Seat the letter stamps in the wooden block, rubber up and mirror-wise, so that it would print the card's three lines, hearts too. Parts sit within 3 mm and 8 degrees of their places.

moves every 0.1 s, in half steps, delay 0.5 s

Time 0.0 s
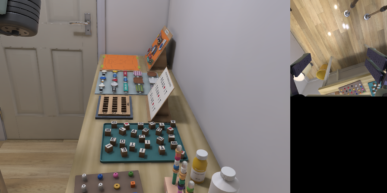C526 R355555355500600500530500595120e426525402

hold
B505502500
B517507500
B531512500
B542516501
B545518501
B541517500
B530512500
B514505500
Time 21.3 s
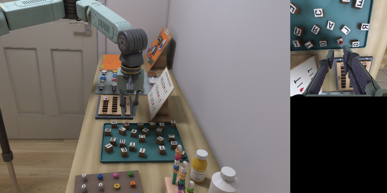C526 R494606434499600509400499497022e433530497

R571512528504502497500
R549510528504502497500
R527508518
R511504513
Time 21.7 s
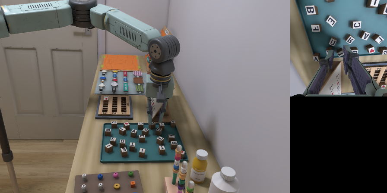C526 R517608430499599513400499499022e447533480

hold
hold
hold
R500512500
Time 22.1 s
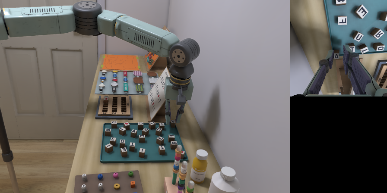C526 R530610434499599516400499501022e453537469

R500522500500498500500
R500524500
R500516500500500500487
R500510500
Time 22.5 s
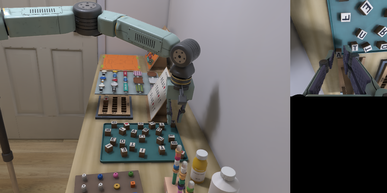C526 R531610435500599516400500501022e453538469

hold
hold
hold
hold
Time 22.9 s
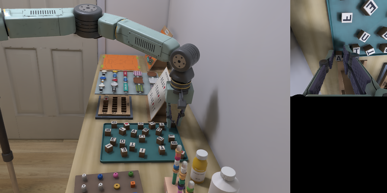C526 R531614435500599516400500500022e453539468

R500498500
R500488500
R500478500
R500470500
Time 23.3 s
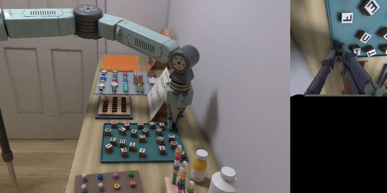C526 R531615435500599516400500500015e453540468

R496470498500498500500
R482476491502486501500
R463484481502470501500
R434486475500450500500
R405484480500432500500
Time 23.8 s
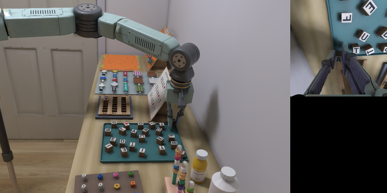C526 R531613435500599516400500500015e453539468

R389484501499422502500
R388486525499418502500e451486581
R394492553499414502500
R408500574498416504500
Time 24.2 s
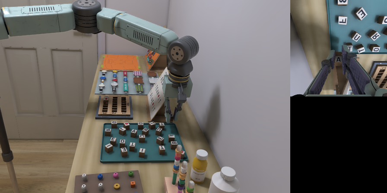C526 R527608433498599516401500489015e452535470

R429506594498414504500
R453510604499418502500
R479514597499428502500
R499514580499442502500
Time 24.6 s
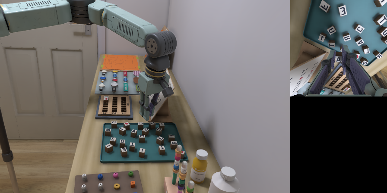C526 R508604431492599514417501444015e444530485

R507512556502460501500
R508506533503478499500
R504502513501492498500
hold
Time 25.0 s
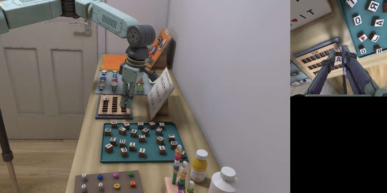C526 R488605452485599504475500403015e427529503

R500500500500500500500
hold
R500502500
R501514498
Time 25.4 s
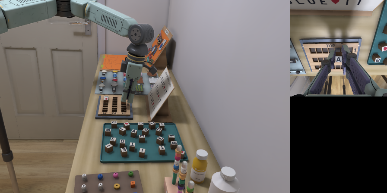C526 R489607464484599499507500400015e421530508

R501524498
R498524499500498500500
R498520499
R500518500
R500518500
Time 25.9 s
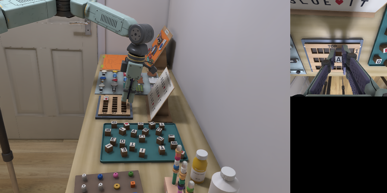C526 R489607465484599499508500400015e421530508

R500520500
hold
hold
hold
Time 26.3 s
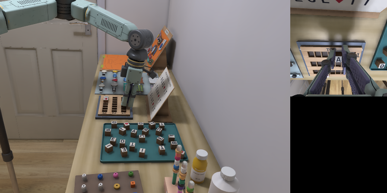C526 R489612465484599499509500400015e421532508

R498504499500502491500
R498498499501502485500
R497496501500500482500
R497496501500500482500
R498504499
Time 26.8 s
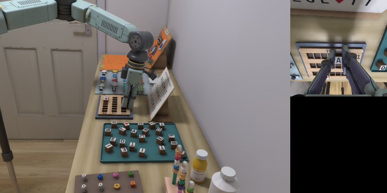C526 R489614465484599499509500400015e422533508

R500514500
R500516500
hold
hold
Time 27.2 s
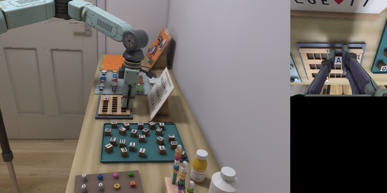C526 R489613465493600500508500400015e417532510

hold
R500506500
R500502500500500500510
R500502500500500500507
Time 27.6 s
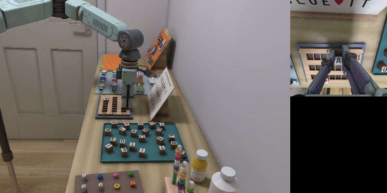C526 R489614465498600500508500400015e415532512

hold
hold
R500496500
R500480500
R500464500
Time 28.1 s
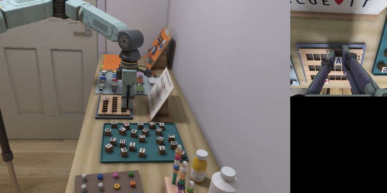C526 R489614465498600500508500400018e415532512

R500474500
R500492500
R500500500
R500500500500500500478
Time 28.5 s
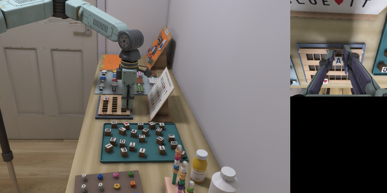C526 R489613465498600500508500400022e415531512

hold
hold
hold
hold
hold
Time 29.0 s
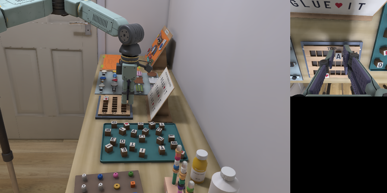C526 R489609465498600500508500400022e415529511

R497500501
R491504500501500498500
R488508498500500496500
R491522500
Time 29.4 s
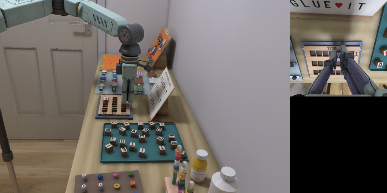C526 R489609465498600500508500400002e415529511

R497534501
R500530500
hold
R500526500
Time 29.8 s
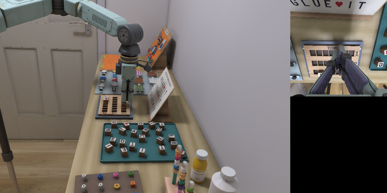C526 R488609465498600500508500400000e414529512

hold
R500520500
R500506500
R501492498500502500518
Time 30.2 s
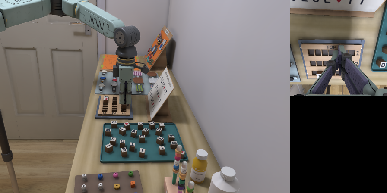C526 R487611464500600500508500400000e413530513

R498486490500516500500
R497486480501536503500
R501488464501560503500
R506488449500582504500
R513488444502594505500
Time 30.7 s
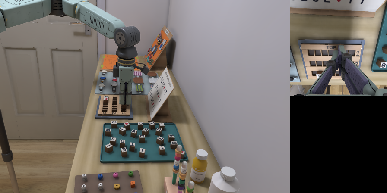C526 R487611464500600500508500400000e413530513

R521490446504596505500
R530492446504600505500
R536494449505600503500
R540496453505602503500
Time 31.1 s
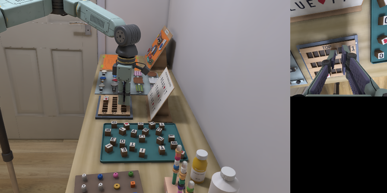C526 R486609461499600500489500401014e415529511

R545498456506602501500
R550500460504600500500
R552502464505600498500
R553504471505598498500
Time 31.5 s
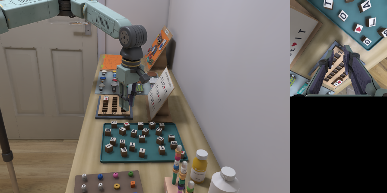C526 R491606448496600505421500438024e426529504

R559508474504600497500
R559510481503598495500
R559512490503600495500
R552510500503586495500
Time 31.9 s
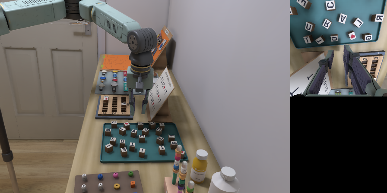C526 R501606438501599510401500511024e436530494

R543510504501570494500
R527508505500548496500
R515506506501528498500
R505502503501512498500
